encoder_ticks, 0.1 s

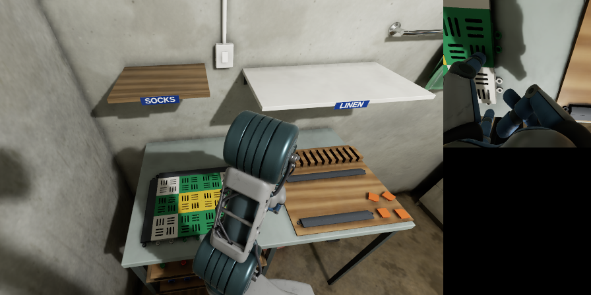R joints -43 83 13 130 -1 39 94, 404 -65 851, -2 3 -100, -68 -73 -1, 52, tips 0 -87 158, -24 0 96, 0 -17 125, -87 0 158. Torso joints 562. Base. Camera 22 151 1540, 73 -11 -67, -15 -99 0
1557,2989,2199,3528,2038,2488,3119,52,0,-87,158,-24,0,96,0,-17,125,-87,0,158,562,0,0,2048

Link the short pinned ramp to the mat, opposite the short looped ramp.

1539,2984,2163,3531,2069,2507,3135,90,0,-75,157,45,0,158,0,45,157,-76,0,157,562,0,0,2048
